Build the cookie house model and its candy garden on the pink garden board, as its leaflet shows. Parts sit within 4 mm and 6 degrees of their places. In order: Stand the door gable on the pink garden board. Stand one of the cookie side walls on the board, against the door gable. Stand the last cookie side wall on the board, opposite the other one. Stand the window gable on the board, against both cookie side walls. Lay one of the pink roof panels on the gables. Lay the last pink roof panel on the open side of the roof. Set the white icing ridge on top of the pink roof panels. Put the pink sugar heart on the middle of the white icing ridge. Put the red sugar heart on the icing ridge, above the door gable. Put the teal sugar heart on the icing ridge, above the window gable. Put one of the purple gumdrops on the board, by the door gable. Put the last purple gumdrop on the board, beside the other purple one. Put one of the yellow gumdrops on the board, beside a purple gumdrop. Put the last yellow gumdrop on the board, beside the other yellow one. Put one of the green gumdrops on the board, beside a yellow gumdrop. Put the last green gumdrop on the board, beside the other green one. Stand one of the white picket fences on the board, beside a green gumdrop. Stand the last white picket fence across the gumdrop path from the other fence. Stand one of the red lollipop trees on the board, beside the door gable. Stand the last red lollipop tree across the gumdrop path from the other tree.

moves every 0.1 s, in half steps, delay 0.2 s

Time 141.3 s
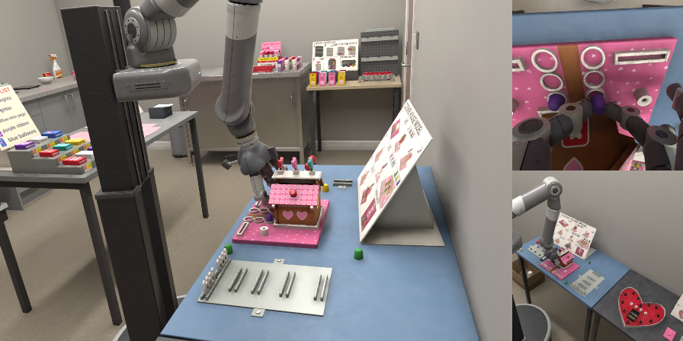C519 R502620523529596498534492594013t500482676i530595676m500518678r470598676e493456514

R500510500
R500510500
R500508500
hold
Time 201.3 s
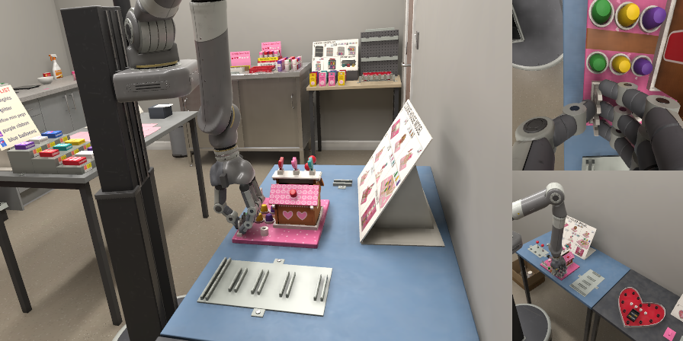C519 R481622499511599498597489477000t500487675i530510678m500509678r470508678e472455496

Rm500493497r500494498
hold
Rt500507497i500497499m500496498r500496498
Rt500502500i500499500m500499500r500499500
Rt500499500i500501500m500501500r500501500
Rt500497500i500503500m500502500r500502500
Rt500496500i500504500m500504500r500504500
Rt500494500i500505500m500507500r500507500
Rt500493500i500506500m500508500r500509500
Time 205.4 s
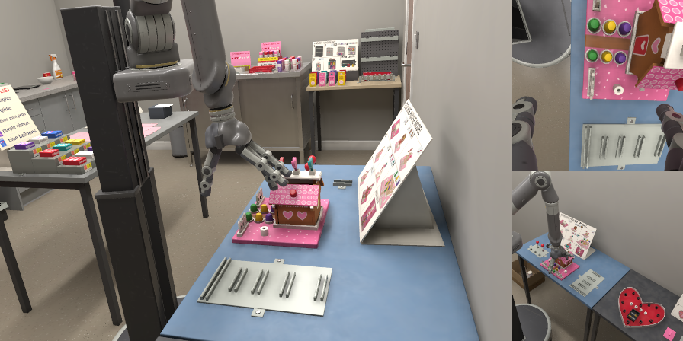C519 R482594499511599498597489477144t500415677i530625657m500582679r470624657e458429511

R537440553501504503500t500508499m500489499
R548448567t500507499m500489499
R556462575501504503500t500506500m500488500
R557478577501504503500t500507500m500487501
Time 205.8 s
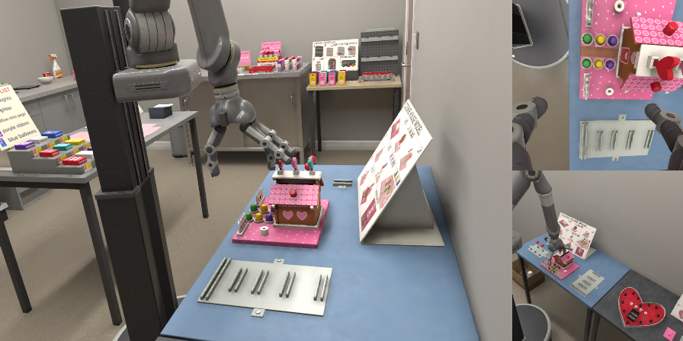C519 R489581510510599498596490475120t500425676i530625657m500568678r470624657e458418527

R558494578501504503500t500508500m500487501
R559512576501504503500t500509500m500488500
R558530574502504501500t500509500m500489500
R556544568502504501500t500509500m500488500
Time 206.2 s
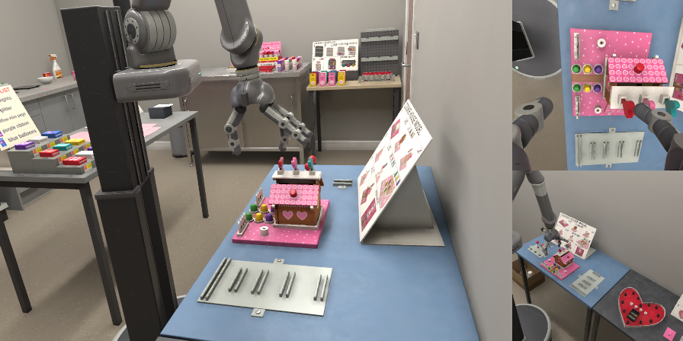C519 R502580527508600498595492471097t500433676i530625657m500553678r470624657e468417542

R554550565t500509500m500488500
R555548567500504500500t500510500m500488500
R554542574500504500500t500510500m500488500
R552536577500504500500t500510500m500490500
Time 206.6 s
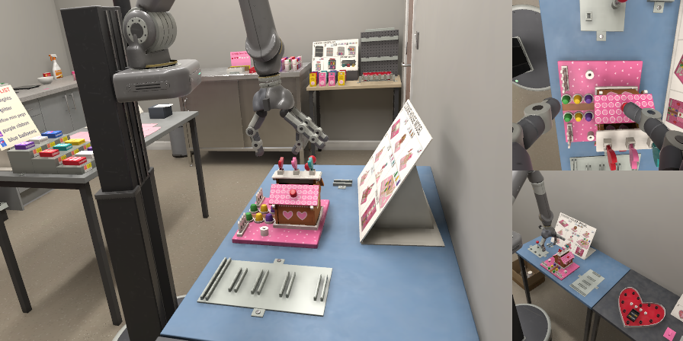C519 R514590542506600498595493468073t500443676i530625657m500539678r470624657e485426551

R550530581502504501500t500511500m500494500
R550524583501502503500t500512500m500496500
R547524579500502500500t500512500
R541530572500504500500t500512500m500499500
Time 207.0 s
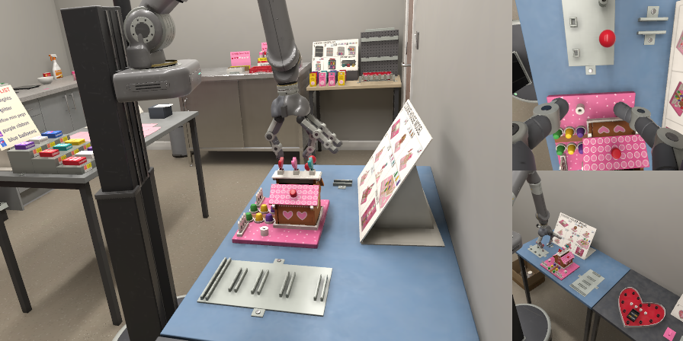C519 R526597560505600498594495466052t500455676i530625657m500530678r470624657e495433566

R532532555t500502499m500496499
R519532531t500509497i500496504m500485495r500496503
R509524513t500503500i500499500m500499500r500501500
Rt500509498i500497503m500492497r500498502
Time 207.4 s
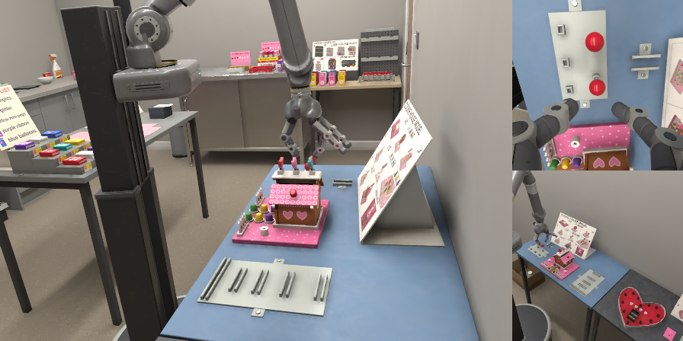C519 R533603572504600498593496464041t500463676i530625657m500527678r470624657e501441577

Rt500502501i500502498m500509502r500503498
hold
hold
Ri500504497m500503501
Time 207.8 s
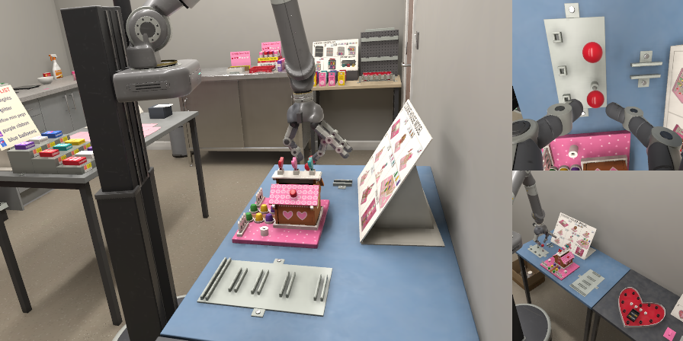C519 R533606573504600498593495464031t500469675i530623658m500524676r470624658e502442577

R500504500
R498518499i500503497
R499532497
R501534498
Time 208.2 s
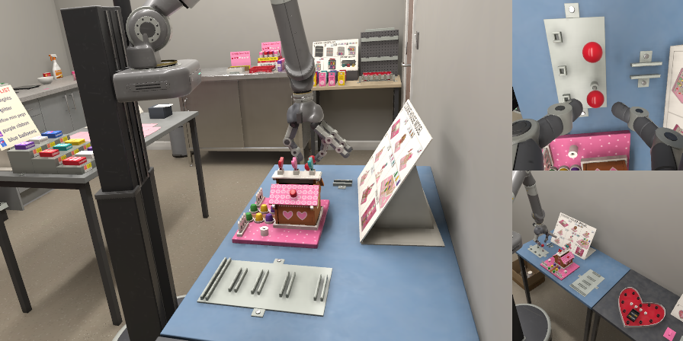C519 R533607573504600498593495464037t500468676i530625657m500529678r470625657e503443577

R500528500
R497516501
hold
hold
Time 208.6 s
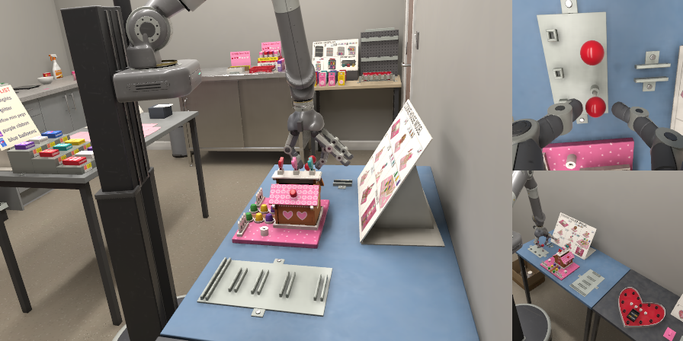C519 R533613573504600498593495464037t500468676i530625657m500529678r470625657e507448576

hold
Rt500505500m500495500
hold
Rm500495500
Rt500505500m500495500
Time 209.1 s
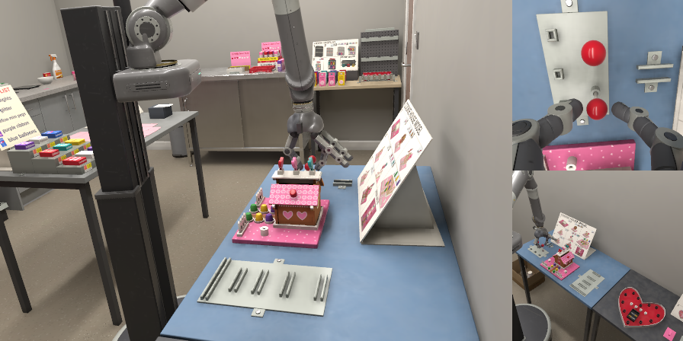C519 R533613573504600498593495464031t500471676i530625657m500526678r470625657e507448576

Rt500505500m500495500
Rm500495500
Rt500502499i500499501m500496498r500499501
Rt500505498i500494505m500490496r500496503
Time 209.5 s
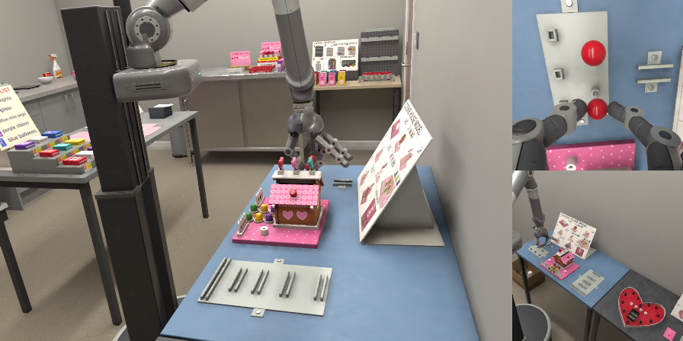C519 R533613573505600498593495464025t500475676i530625657m500523679r470625657e507448576

Rt500508497i500493506m500485494r500492507
Rt500509497i500492506r500493506
R500488500t500509497i500492506r500492506
R500470500i500492506r500492506
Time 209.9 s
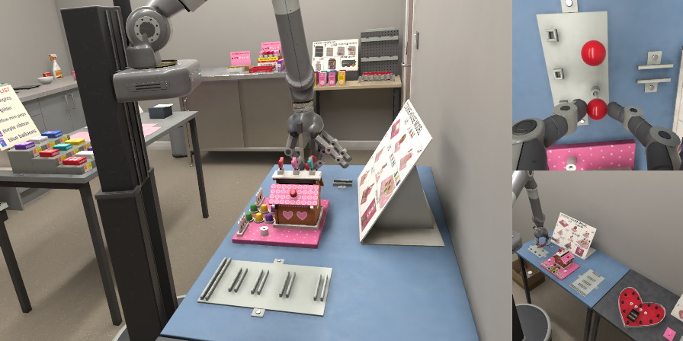C519 R533613573504600498593495464023t500475676i530618662m500521677r470619662e507448576

R499460497i500492505r500492506
R496462494t500509497i500492505r500492505
R487462481502502501500i500492505
R472456460502504501500i500492505r500497502
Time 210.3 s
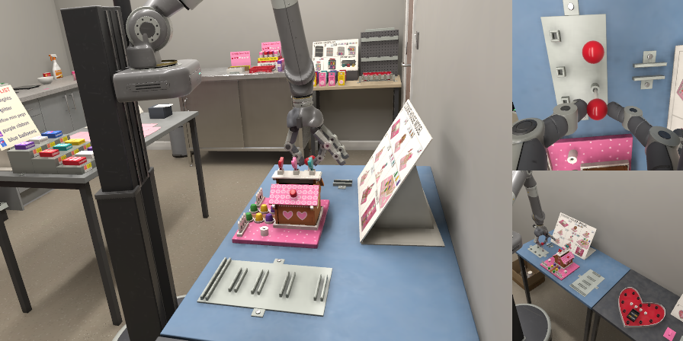C519 R533607573505600498593495464023t500475675i530609668m500521677r470611668e502442576

R462446445500504500500i500492505r500495503
R456440438500504500500i500492504
R454440434500504500500r500497501
R451444431499504502500r500498501
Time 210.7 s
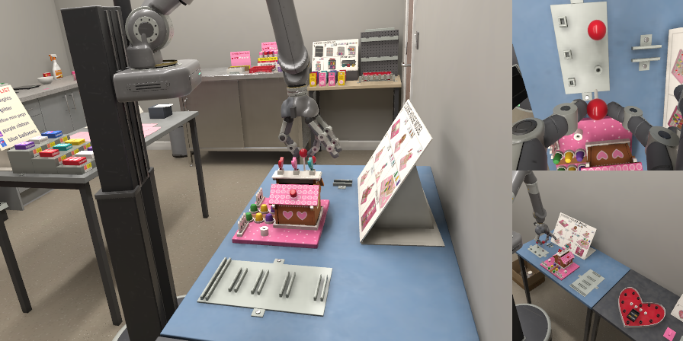C519 R525594561505600499592495461022t500475675i530599675m500521677r470603673e493431567

R450448428499504502500i500498501r500498501
R451452426r500496502
R451458422499504502500
R450466417
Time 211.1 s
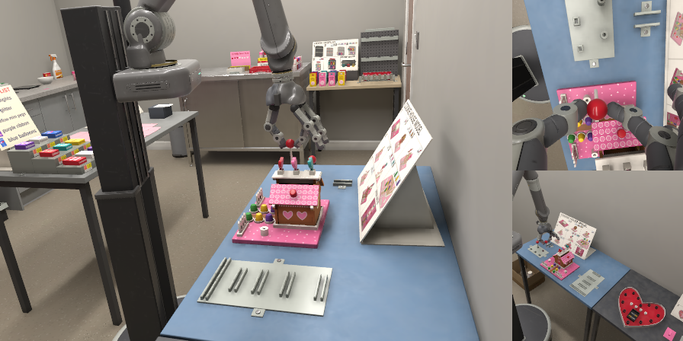C519 R514582545505600498591494459022t500475675i530595676m500521677r470600674e479420557

R453478412499504502500
R452490409
R457500407500504500500r500498500
R464512406500506500500
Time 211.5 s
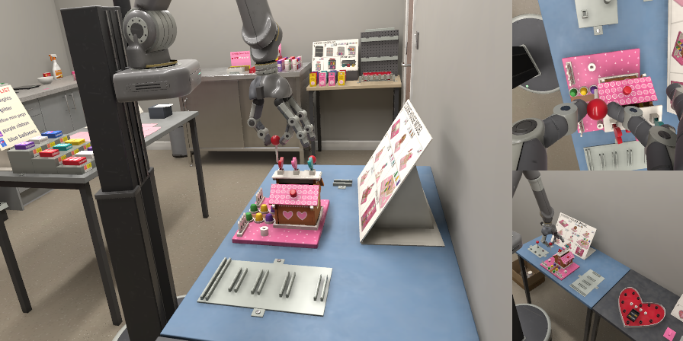C519 R505577529505600498590495457022t500475675i530595676m500521677r470598675e468416546

R472524405499508502500r500498501
R477534408499510502500
R481546414500512500500
R483558419498512499500
